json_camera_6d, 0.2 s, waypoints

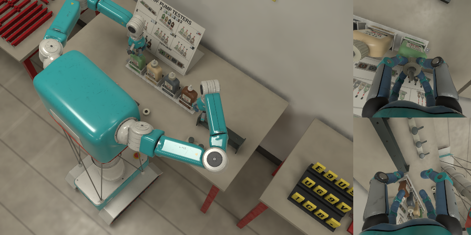R 124 -26 1692, -4 41 91, -97 -24 7, 50, tips 0 -32 123, 32 0 123, 0 32 123, -32 0 123. L -202 -343 1954, -6 42 91, -90 37 -23, 29, tips 0 20 122, 21 0 122, 0 -22 122, -21 0 122. Base. Camera 1796, 4 -42 -91
{"right": {"position": [0.124, -0.026, 1.692], "rotation": [-0.248, 0.879, -0.408, -0.968, -0.242, 0.066], "gripper": 0.050, "thumb": [0.000, -0.032, 0.123], "index": [0.032, 0.000, 0.123], "middle": [0.000, 0.032, 0.123], "ring": [-0.032, 0.000, 0.123]}, "left": {"position": [-0.202, -0.343, 1.954], "rotation": [0.427, 0.830, -0.358, -0.902, 0.366, -0.229], "gripper": 0.029, "thumb": [0.000, 0.020, 0.122], "index": [0.021, 0.000, 0.122], "middle": [0.000, -0.022, 0.122], "ring": [-0.021, 0.000, 0.122]}, "base": [0.000, 0.000, 0.000]}

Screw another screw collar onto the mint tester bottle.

{"right": {"position": [0.124, -0.026, 1.692], "rotation": [-0.248, 0.879, -0.408, -0.968, -0.243, 0.066], "gripper": 0.050, "thumb": [0.000, -0.032, 0.123], "index": [0.032, 0.000, 0.123], "middle": [0.000, 0.032, 0.123], "ring": [-0.033, 0.000, 0.123]}, "left": {"position": [-0.203, -0.344, 1.954], "rotation": [-0.028, 0.905, -0.424, -0.998, -0.052, -0.045], "gripper": 0.014, "thumb": [0.000, 0.007, 0.116], "index": [0.001, 0.000, 0.112], "middle": [0.000, -0.004, 0.114], "ring": [-0.001, 0.000, 0.112]}, "base": [0.000, 0.000, 0.000]}
